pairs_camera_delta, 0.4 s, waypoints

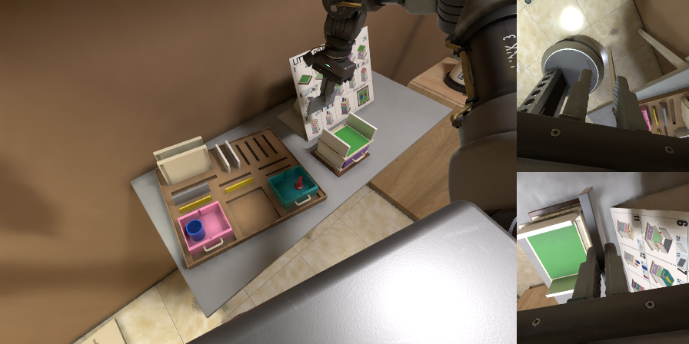R 206 -234 719, 0 61 79, -58 -65 49, 7. L -496 115 281, 0 61 80, 9 -79 60, 26. Base. Camera 641, 0 -61 -79

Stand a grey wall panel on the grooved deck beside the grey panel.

R: position x=+66 y=+35 z=+37 rotation rx=-0.1 ry=-0.7 rz=-1.4 grip=-7 | L: position x=+1 y=+0 z=+0 rotation rx=+0.0 ry=+0.0 rz=+0.0 | base forward=+0 left=+0 turn_left=+0.0
